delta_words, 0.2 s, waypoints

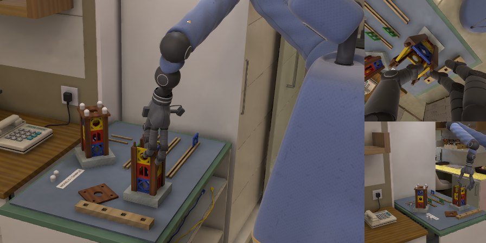R -79 724 1461, -20 97 13, 32 19 -93, 30, tips 0 -14 177, 15 57 178, -15 21 178. Base. Camera 930, 1 39 92, 100 -4 0

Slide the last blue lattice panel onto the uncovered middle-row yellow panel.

R up 10 away 1 close 1t500500500i500500500m500500500 B500500500
